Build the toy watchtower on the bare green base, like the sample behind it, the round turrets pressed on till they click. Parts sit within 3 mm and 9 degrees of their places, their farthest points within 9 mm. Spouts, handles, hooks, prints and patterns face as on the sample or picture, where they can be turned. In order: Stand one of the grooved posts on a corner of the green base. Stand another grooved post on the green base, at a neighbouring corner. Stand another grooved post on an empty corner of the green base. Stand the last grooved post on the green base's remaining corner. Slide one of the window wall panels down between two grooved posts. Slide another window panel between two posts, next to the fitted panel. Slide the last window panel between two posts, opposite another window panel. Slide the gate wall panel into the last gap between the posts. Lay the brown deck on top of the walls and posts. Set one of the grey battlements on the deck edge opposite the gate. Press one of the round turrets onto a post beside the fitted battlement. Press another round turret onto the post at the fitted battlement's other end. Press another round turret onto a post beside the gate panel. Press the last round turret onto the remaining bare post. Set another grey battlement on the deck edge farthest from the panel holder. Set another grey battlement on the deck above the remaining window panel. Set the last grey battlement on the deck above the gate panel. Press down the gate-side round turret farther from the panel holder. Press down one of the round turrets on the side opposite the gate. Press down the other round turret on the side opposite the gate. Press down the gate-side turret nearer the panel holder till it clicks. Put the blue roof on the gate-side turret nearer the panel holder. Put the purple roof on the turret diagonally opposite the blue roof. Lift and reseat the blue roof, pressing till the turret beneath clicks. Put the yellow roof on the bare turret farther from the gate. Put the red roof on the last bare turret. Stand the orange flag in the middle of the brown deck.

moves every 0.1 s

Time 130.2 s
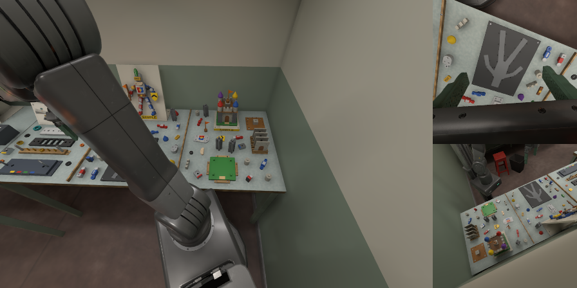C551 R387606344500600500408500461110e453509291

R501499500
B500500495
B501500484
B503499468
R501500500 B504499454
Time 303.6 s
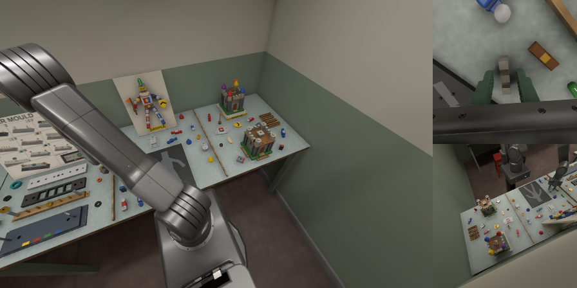C551 R392683346501600500405501533033e411538316

R501507500
hold
hold
R502500499500499500467
hold
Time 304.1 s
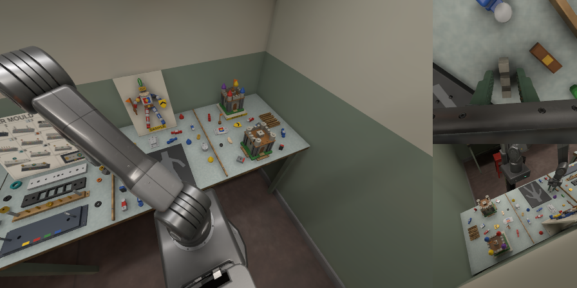C551 R392684346500600500405500532033e410539317

R501499500
hold
hold
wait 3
R501490499
R502480499
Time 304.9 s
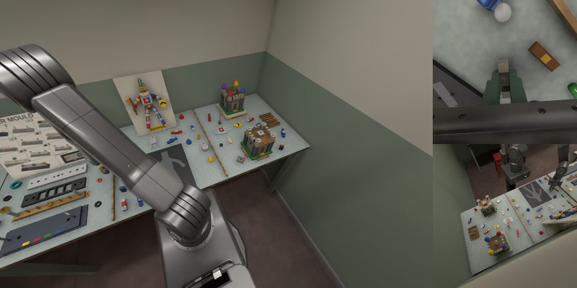C551 R392681346500600500405500532012e411538317

R507469500500501501500
R515464502500502500500
R534470506500505500500
R551480509500507500500
R560485510500508500500
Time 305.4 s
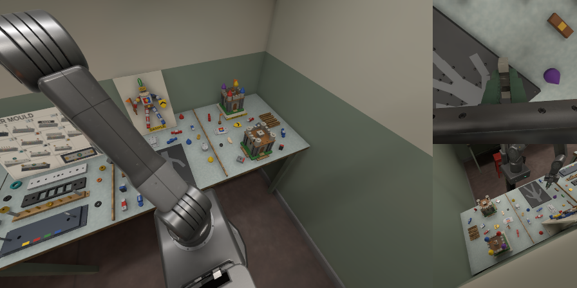C551 R409667349499600500408500540012e427525314

R562487510500509499500
R562488510500509499500
R562488511501509500500
R562487511501509499500
R562487511500508499500
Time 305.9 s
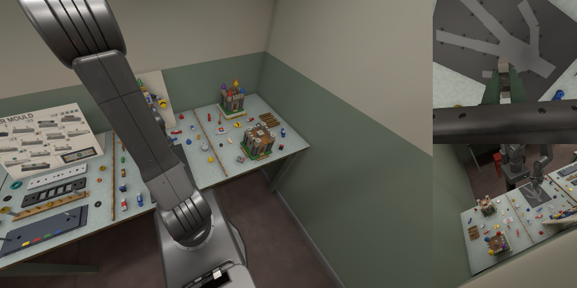C551 R443660355500600500416500555012e447517318

R561487511500508499500
R562488510500509499500
R562488510500509499500
R562487511501508499500
R562487511501508499500
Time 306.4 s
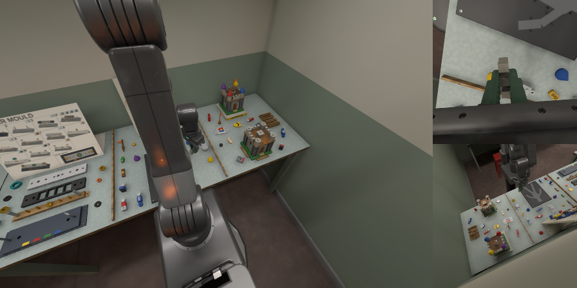C551 R476653361499600500426499567012e467513317

R562487511500509499500
R561488511500509499500
R561488511500508499500
R562487511500508499500
R562487511500509499500
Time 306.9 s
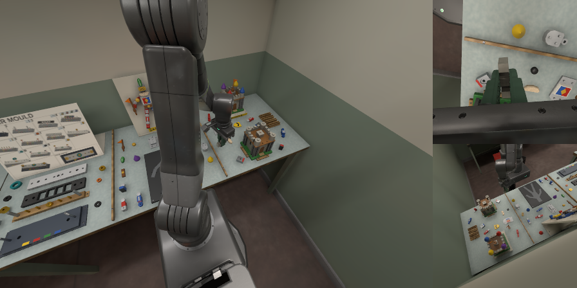C551 R509646366499600500438499579012e483513317

R562488511500509498500
R562488511500509498500
R561487511500508499500
R561487511500508500500
R561489511500509499500
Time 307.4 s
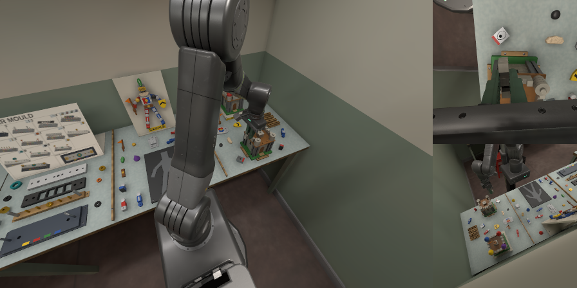C551 R543640372499600500452499588012e498516321

R559493511500509499500
R549503509500507499500
R538514506500505499500
R522519503500503499500
R508518501
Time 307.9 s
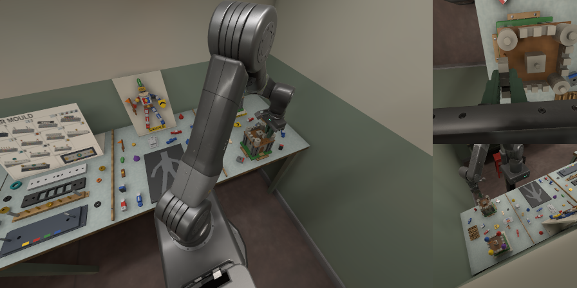C551 R564645376500600500461500592012e511524329

R501510500
hold
hold
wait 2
R498500499
R497500499
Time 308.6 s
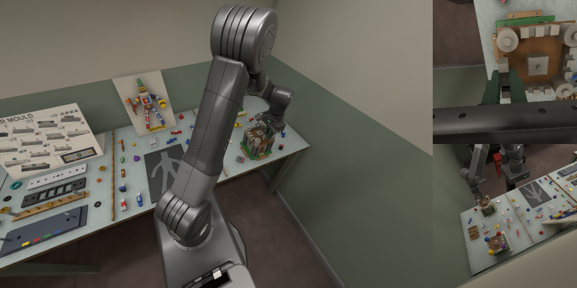C551 R564647376500600500461500592012e512526330

hold
hold
hold
R499505499
R499512499
R499515499
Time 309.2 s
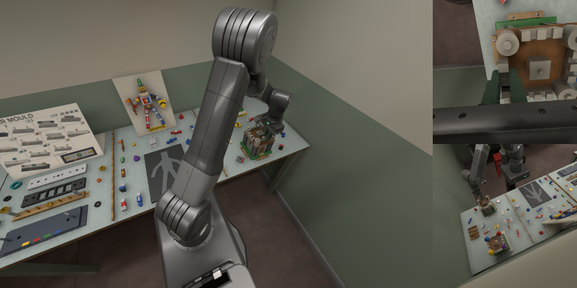C551 R563650376500600500461500592012e513527332

R499514500
R499511500
R499509499
R499507499
R499506499
